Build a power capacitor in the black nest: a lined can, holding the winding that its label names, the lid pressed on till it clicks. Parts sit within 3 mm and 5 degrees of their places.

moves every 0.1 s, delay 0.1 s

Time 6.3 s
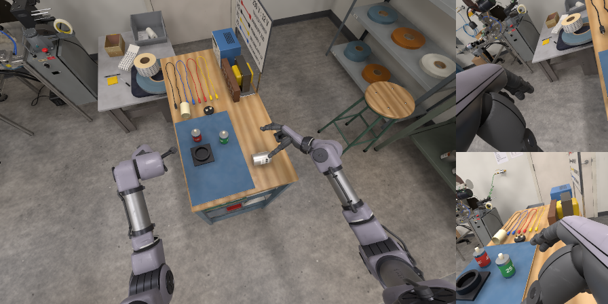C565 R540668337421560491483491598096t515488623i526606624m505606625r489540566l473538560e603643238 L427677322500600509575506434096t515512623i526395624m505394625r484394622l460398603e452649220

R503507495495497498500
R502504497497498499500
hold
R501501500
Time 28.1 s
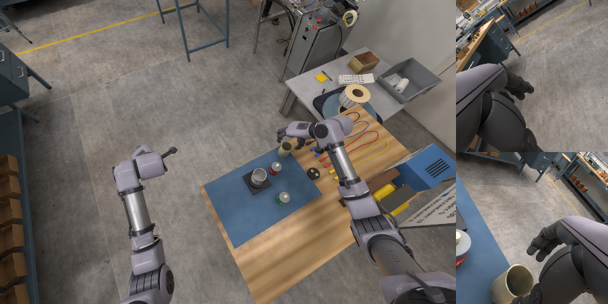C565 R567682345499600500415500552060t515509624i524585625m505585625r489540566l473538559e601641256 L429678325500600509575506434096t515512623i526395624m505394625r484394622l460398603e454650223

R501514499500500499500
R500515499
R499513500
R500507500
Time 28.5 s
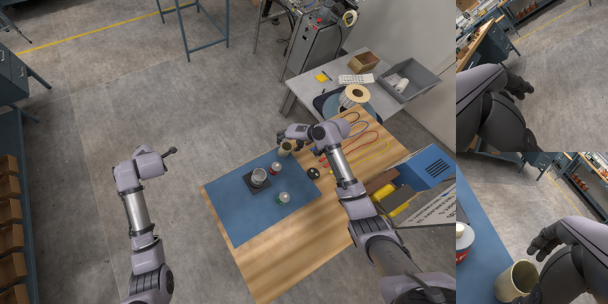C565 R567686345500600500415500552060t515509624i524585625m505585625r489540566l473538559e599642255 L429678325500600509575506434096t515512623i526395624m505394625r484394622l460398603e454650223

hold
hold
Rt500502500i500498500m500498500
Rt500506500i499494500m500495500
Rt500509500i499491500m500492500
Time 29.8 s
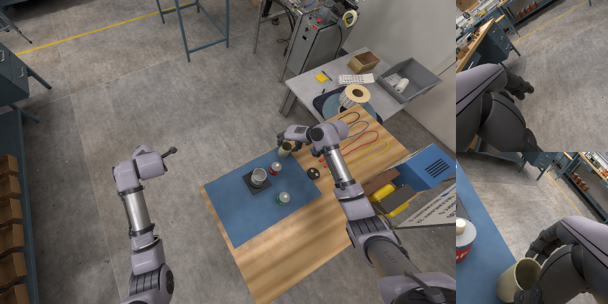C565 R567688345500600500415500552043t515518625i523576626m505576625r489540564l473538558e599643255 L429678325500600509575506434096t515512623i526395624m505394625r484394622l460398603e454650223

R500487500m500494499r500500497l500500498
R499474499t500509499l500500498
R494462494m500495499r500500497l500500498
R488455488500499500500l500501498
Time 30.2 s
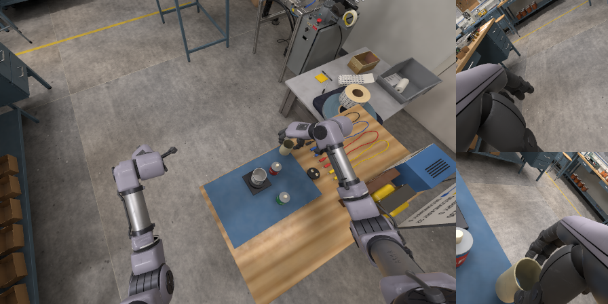C565 R567680345500600500415500552042t515517624i523575625m505575625r489540561l473538555e601641255 L429678325500600509575506434096t515512623i526395624m505394625r484394622l460398603e454650223

R480457479m500496499r500501497l500501498
R474464473
R468471467r500501498l500501498
R466480465
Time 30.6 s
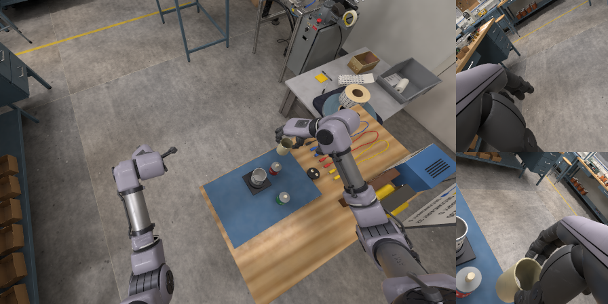C565 R558662335501600501414500552042t514517624i523575625m505575625r488541557l473539553e604641253 L429678325500600509575506434096t515512623i526395624m505394625r484394622l460398603e453650223

R463485462
R464490463r500502499l500501499
R465496465
R468503468
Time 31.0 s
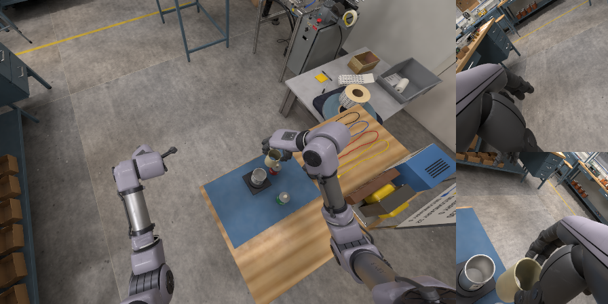C565 R542656319500600501414500552042t514517624i523575625m505575625r488543556l472540551e589650245 L429678325500600509575506434096t515512623i526395624m505394625r484394622l460398603e454650223

R478511477499499500500
R489515488
R496510496
hold
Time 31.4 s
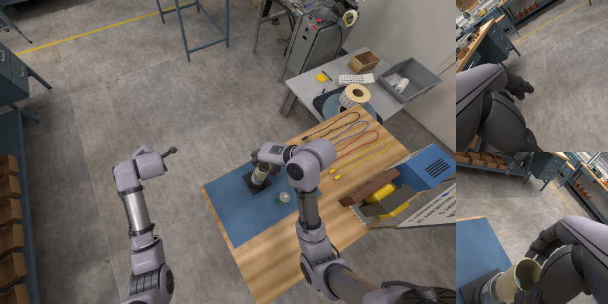C565 R534661310500600500414500551042t514517624i523575625m505575625r488543556l472540551e567655234 L429678325500600509575506434096t515512623i526395624m505394625r484394622l460398603e454650223

hold
hold
R500504500
R499508501499500499500
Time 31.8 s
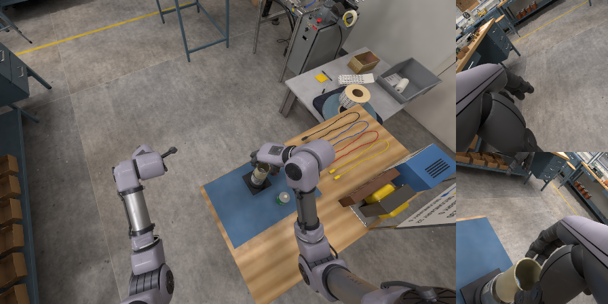C565 R534661310500600500414500551042t514517624i523575625m505575625r488543556l472540551e566656233 L429678325500600509575506434096t515512623i526395624m505394625r484394622l460398603e454650223

R499510501
R500509500500500500500
R501513500
R501517500
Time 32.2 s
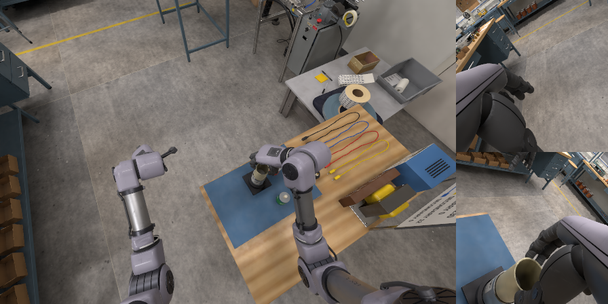C565 R534665310501600499414501551042t514517624i523575625m505575625r488543556l472540551e565656232 L429678325500600509575506434096t515512623i526395624m505394625r484394622l460398603e454650223

R500522500
R500524500
R500522499
R500518500
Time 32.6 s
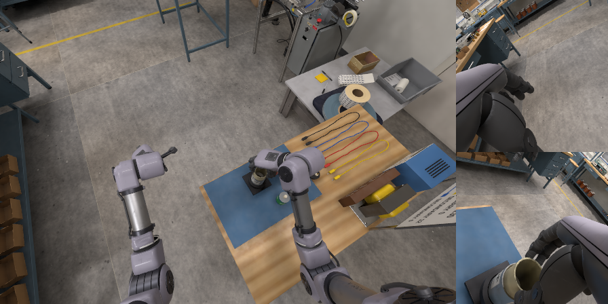C565 R534675310501600499414501551042t514517624i523575625m505575625r488543556l472540551e567656228 L429678325500600509575506434096t515512623i526395624m505394625r484394622l460398603e454650223

R500511500
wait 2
Rt501507499i500497500m500497499
Rt500502500i500499500m500499500
Rt500499500i500501500m500501500
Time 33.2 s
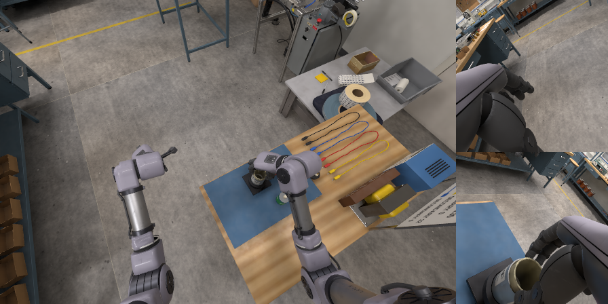C565 R534679310501600499414501551043t515517624i523575625m505575625r488543556l472540551e567656226 L429678325500600509575506434096t515512623i526395624m505394625r484394622l460398603e454650223

hold
Rt500499500i500501500m500501500
Rt500499500i500501500m500501500
Rt500497500i500503500m500503500
hold
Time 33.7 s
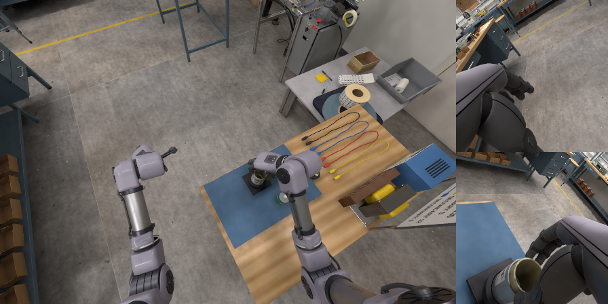C565 R534679310501600499414501551046t514515625i523577625m505577625r488543556l472540551e567656226 L429678325500600509575506434096t515512623i526395624m505394625r484394622l460398603e454650223

Rt500499500r500498504l500498504
Rr500497506l500499504
R501500500t501503500i500498500m500498500r500497510l501498508
R506497504t501506500i499495500m500494500r500499507
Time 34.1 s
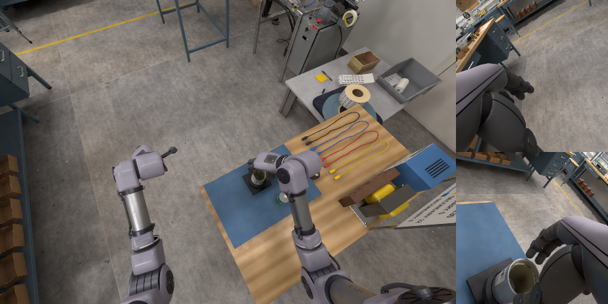C565 R534679310501600499414501551051t514513625i523579625m505579625r488541559l473539554e567656226 L429678325500600509575506434096t515512623i526395624m505394625r484394622l460398603e454650223

R514494508500501500500t501509500i499491500m500491500
R526494515501502500500t500511500i499490500
R533496519501503501500t500504500i500495500m500495500
R534498519500503501500t500504500i500496500m500496500
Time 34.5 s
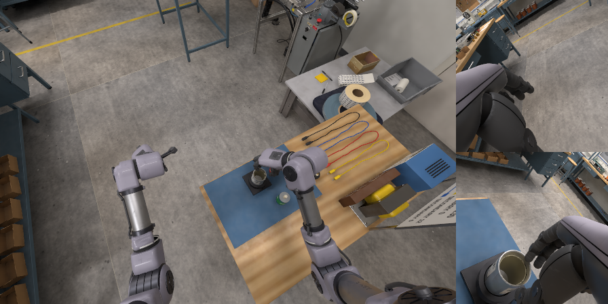C565 R540677314501600500415501552033t515522625i523570625m505571625r489540566l473538560e578655230 L429678325500600509575506434096t515512623i526395624m505394625r484394622l460398603e454650223

R531501517t500502499m500498499
R521505512500502500500t500507498i500496499m500496499r500500498l500500498
R513507507t499500500i500499500m500499500r500499500l500499500
R505505503t500502500i500498500m500499500r500500499l500500499
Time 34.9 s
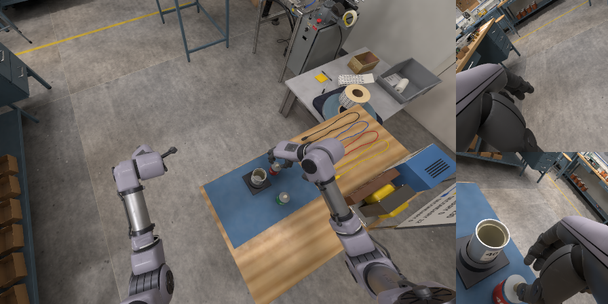C565 R552677321500600500417500555024t515527624i522566625m505567625r489540566l473538559e597649235 L429678325500600509575506434096t515512623i526395624m505394625r484394622l460398603e453650223

Rt500498501i500502501m500501501r500500501l500500501
R500500500i500501500
hold
R500501500
R500507500
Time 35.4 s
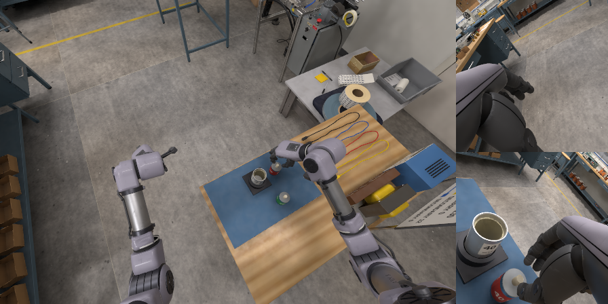C565 R554679322500600500417500556025t515527624i522566625m505567626r489540566l473537559e599648236 L429678325500600509575506434096t515512623i526395624m505394625r484394622l460398603e454650223

R499514500
R499517499
R500514499501500500500
R501508500
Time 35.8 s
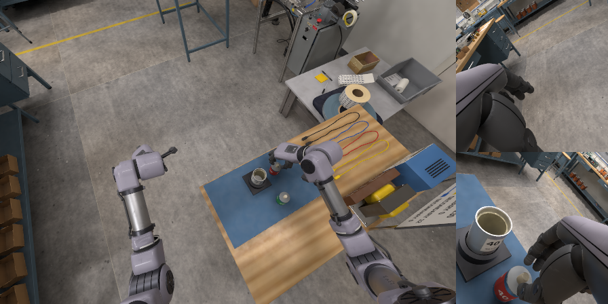C565 R554683322500600500417500556025t515527624i522566625m505567626r489540566l473537560e597649234 L429678325500600509575506434096t515512623i526395624m505394625r484394622l460398603e454650223

hold
hold
Rt500502500i500498500m500497500
Rt500505500i500495500m500494500
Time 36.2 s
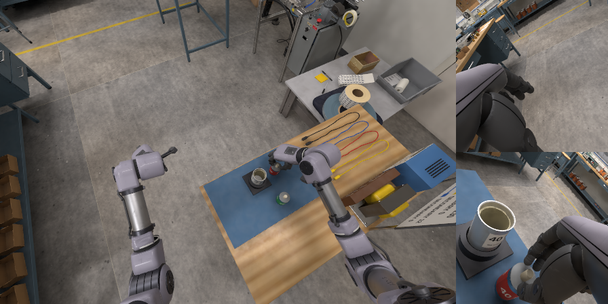C565 R554686322500600501417500556025t515527624i522566625m505567626r489540566l473537560e596649233 L429678325500600509575506434096t515512623i526395624m505394625r484394622l460398603e454650223

Rt500505500m500494500
Rt500505500i500495500m500494500
Rt500505500i500495500m500494500
Rt500504500i500495500m500494499
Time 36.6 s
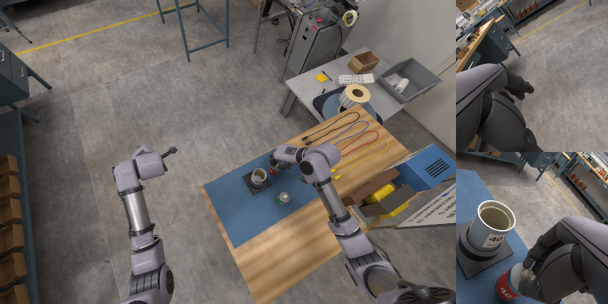C565 R554685322500600500417500556012t515532624i522561625m505560626r489540566l473537560e596649233 L429678325500600509575506434096t515512623i526395624m505394625r484394622l460398603e454650223

Rt500505500i500495500m500494499
Rt500500499i500499500m500494500
Rt501504499i500498499m500499499
Rt501510497i500495498m500497498r500500498l500500498
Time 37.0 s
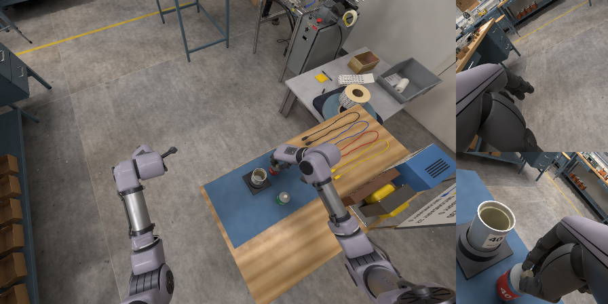C565 R554685322500600501417500556007t515534625i521557626m505554626r489540566l473537560e596649233 L429678325500600509575506434096t515512623i526395624m505394625r484394622l460398603e454650223

R500498500t501512496r500500497
R500489500t501510497m500497498r500500497l500500497
R499478500t501510497i499493498m500495498r500500497
R498466500500499501500r500500497l500500498
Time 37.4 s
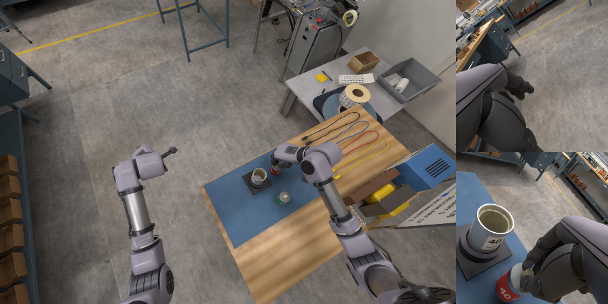C565 R554682322500600500417500556004t515536624i521558626m505555625r489540563l473537557e597649234 L429678325500600509575506434096t515512623i526395624m505394625r484394622l460398603e454650223

R497458499t501511497r500500497l500500498
R494453497500498501500t501512496i499492497m500495497r500500497l500500498
R489456494t501514495m500494497r500501497l500501498
R479465488499498501500l500501498
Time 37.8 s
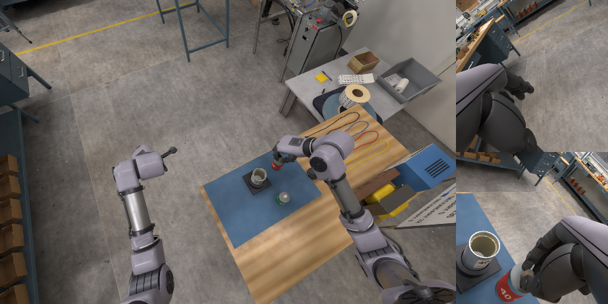C565 R552664321499600501416499554004t515536624i521557626m505554625r489540559l473537554e603646239 L429678325500600509575506434096t515512623i526395624m505394625r484394622l460398603e453650223

R470475483499498502500r500501498l500501498
R467489481i499491497r500501498l500501498
R468500482500499501500
R476506487
